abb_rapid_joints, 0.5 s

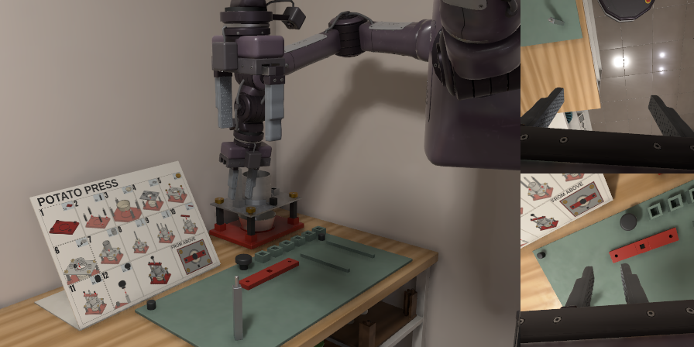R joints 95 35 -109 91 -70 -5 10, 546 -171 236, 16 -2 -99, -68 -72 -10, 34. L joints 167 51 -143 123 -82 41 -165, 378 279 482, 0 0 -100, -78 62 0, 110. Torso joints 926. Base. Camera 144 993 615, 28 -92 -26, -96 -29 -1
T_ROB_R: MoveAbsJ [95.4,35.1,-108.6,91.5,-70.1,-4.9,10.0], vmax, fine, tool0;
T_ROB_R: g_MoveTo 34.3;
T_ROB_L: MoveAbsJ [167.1,51.1,-143.3,123.1,-81.7,41.3,-165.0], vmax, fine, tool0;
T_ROB_L: g_MoveTo 110.0;
Set_torso [925.7];
Set_base [0.0,0.0,0.0];

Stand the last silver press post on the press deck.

T_ROB_R: MoveAbsJ [88.9,20.7,-103.9,84.6,-71.1,-0.6,26.2], vmax, fine, tool0;
T_ROB_L: MoveAbsJ [167.0,51.3,-143.4,123.3,-81.6,41.0,-164.8], vmax, fine, tool0;
Set_torso [927.5];
Set_base [0.0,0.2,0.0];
